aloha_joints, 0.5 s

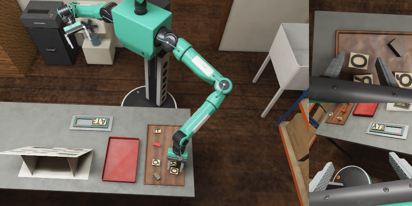R joints 2 70 26 142 -65 75 -5, 360 -252 385, 26 71 -65, 88 -46 -15, 110. L joints 35 78 -55 90 -123 48 47, 585 638 70, 47 21 -86, 41 -91 0, 62. Torso joints 745. Base. Camera 1016 797 1405, -45 -33 -83, -59 81 0
[0.617, 1.357, -0.953, 1.567, -2.152, 0.835, 0.815, 0.56, 0.038, 1.224, 0.452, 2.484, -1.141, 1.312, -0.088, 1.00, 0.745, 0.000, 0.000, 0.000]

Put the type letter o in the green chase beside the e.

[0.625, 1.316, -1.027, 1.510, -2.193, 0.766, 0.845, 0.56, 0.038, 1.223, 0.453, 2.484, -1.140, 1.312, -0.088, 1.00, 0.745, 0.000, 0.000, 0.000]
